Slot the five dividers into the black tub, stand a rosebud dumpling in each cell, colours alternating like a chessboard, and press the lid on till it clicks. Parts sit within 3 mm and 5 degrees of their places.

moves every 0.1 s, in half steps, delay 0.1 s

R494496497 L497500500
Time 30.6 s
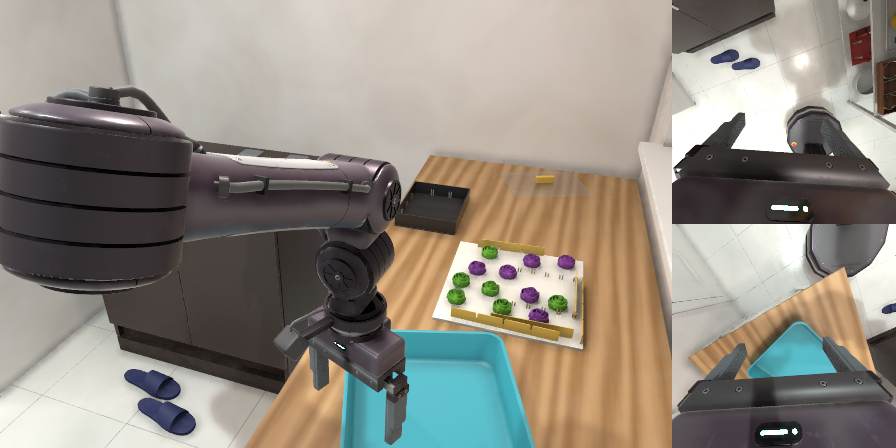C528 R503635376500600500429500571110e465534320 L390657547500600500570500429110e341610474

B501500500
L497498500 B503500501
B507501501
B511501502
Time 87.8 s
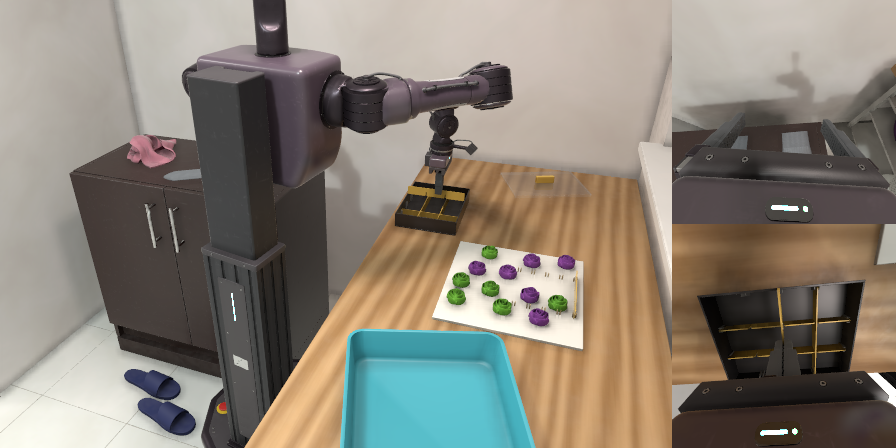C528 R572687636500600500465500406001e584588569 L455648727522566572588518456110e427662618

R494510501501500506500
R498512500502500504500
R500510498
R502506496
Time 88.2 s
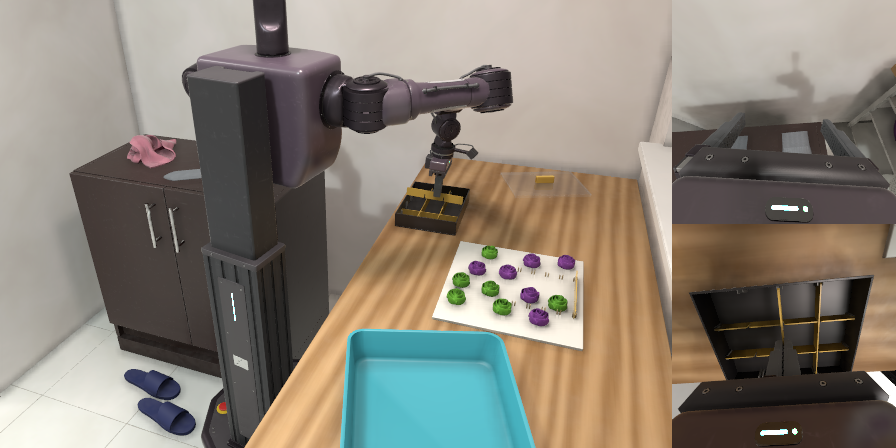C528 R572690636496600502465500406001e584590568 L455648727522566572588518456110e427662618

R500504498498500496500
R498508498499500494500
R498516498499500494500
R498520500499500494500
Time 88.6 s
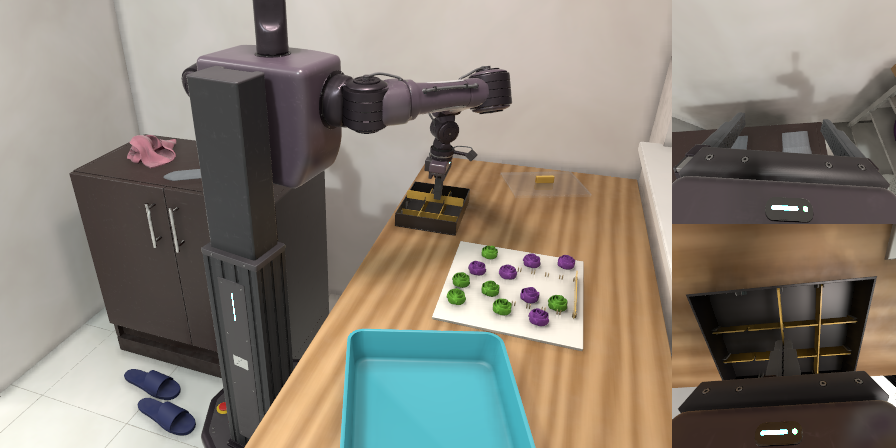C528 R572692636498600501465500406001e584591569 L455648727522566572588518456110e427662618

R498522500
R498524498
R498522498
R498518500
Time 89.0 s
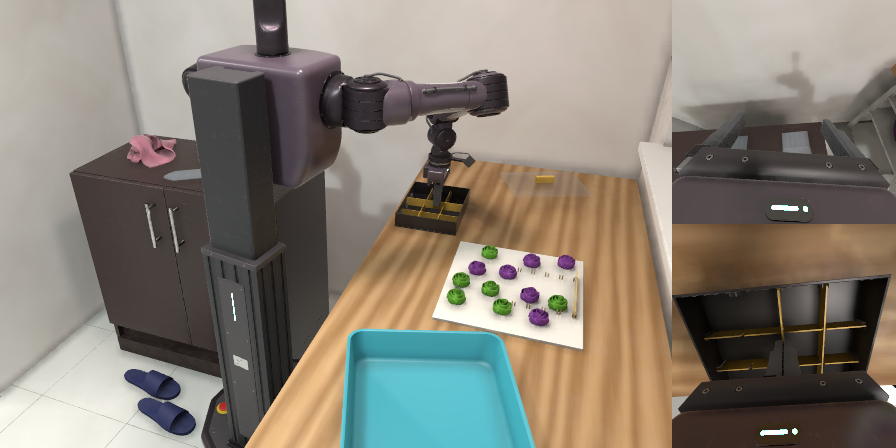C528 R572697636500600500465501406001e583593571 L455648727522566572588518456110e427662618

R498512500
R498506500
R498502498
hold
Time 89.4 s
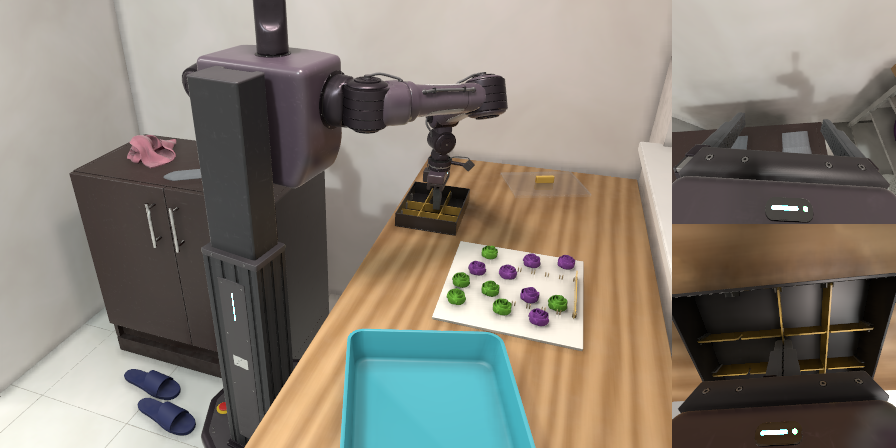C528 R572700636500600501465501406001e583595572 L455648727522566572588518456110e427662618

hold
R498500498498500500514
hold
hold
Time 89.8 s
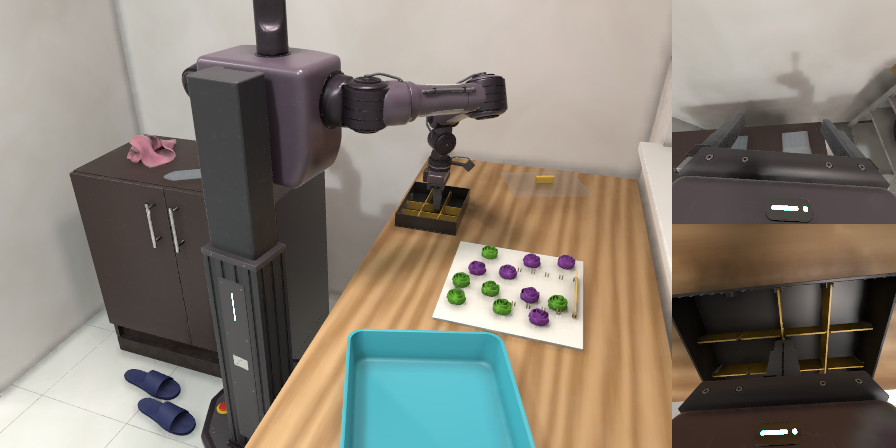C528 R572700636500600500464500407001e583595572 L455648727522566572588518456110e427662618

hold
hold
hold
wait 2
R498470500
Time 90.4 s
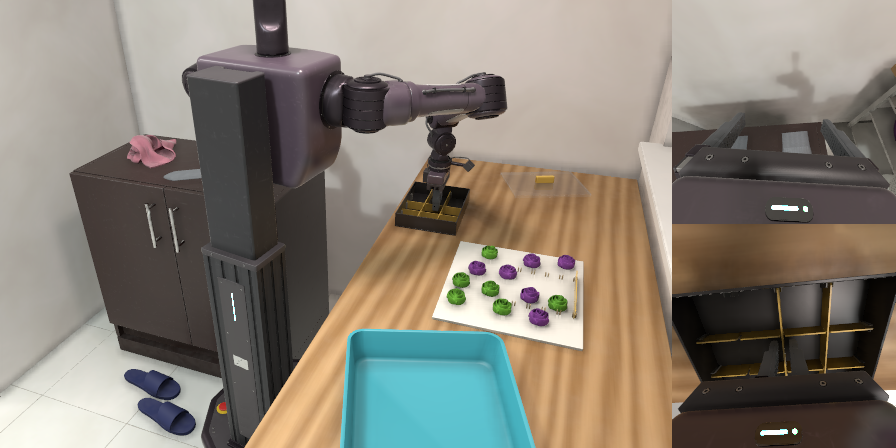C528 R572700636500600500465500407015e582595572 L455648727522566572588518456110e427662618

R500442496
R508422483500506500500e509462473
R516420464500514500500e515460455
R536446432500526500500
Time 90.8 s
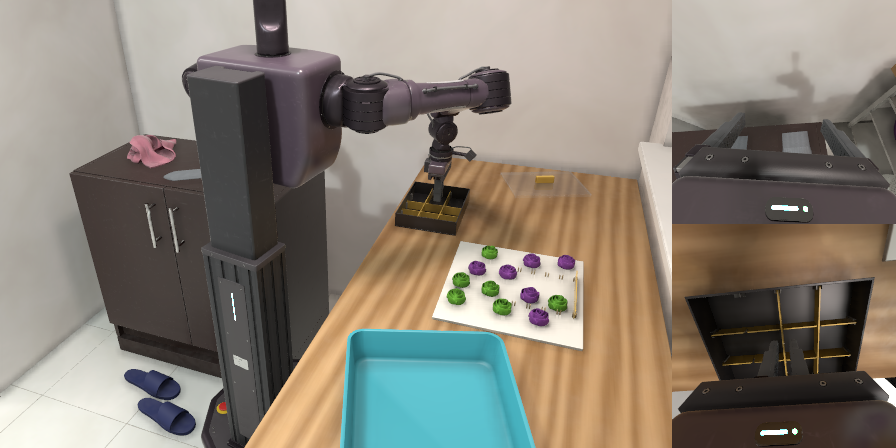C528 R573689635500600500463500407015e584590568 L455648727522566572588518456110e427663618

R553480403500538500500
R561498390500544500500
R561500390500544500500
R559500390500542500500
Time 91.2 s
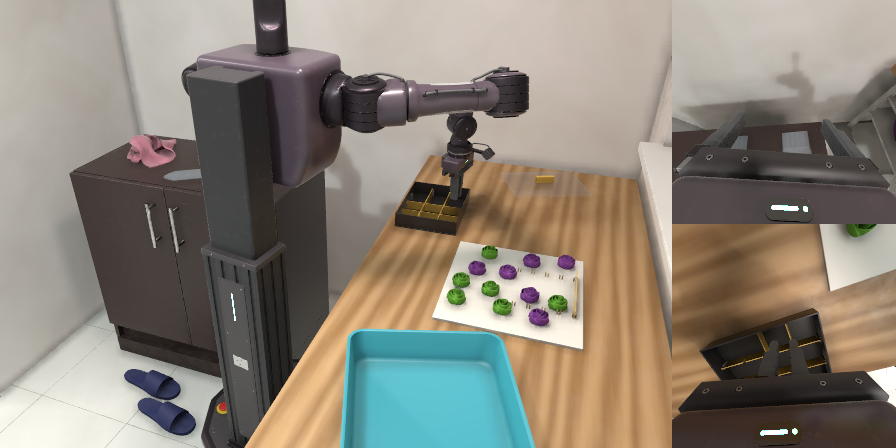C528 R584682616501600501440501420015e588587546 L455648727522566572588518456110e428662617

R558500392500542500500
R558500392500544500500
R559500392498544500500
R559500392498542500500
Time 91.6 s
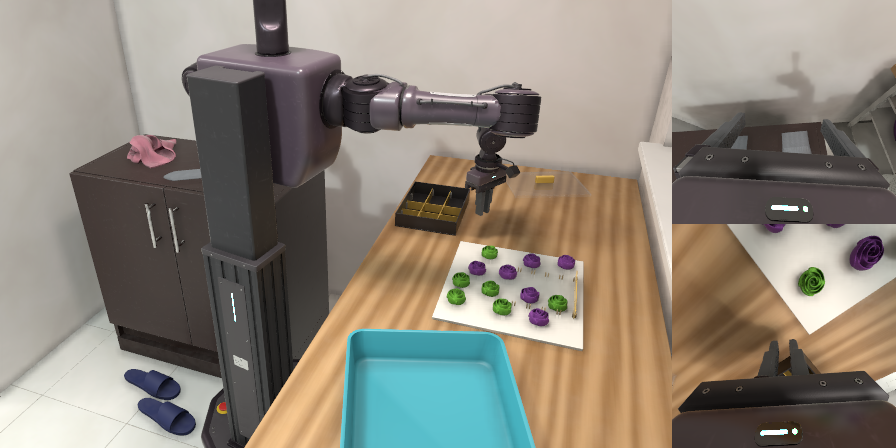C528 R597682591500600501417501445015e585590522 L455648727522566572588518456110e428662617

R560498392500542500500
R559498392500542500500
R559500390500542500500e467512450
R559500392500544500500e470516458
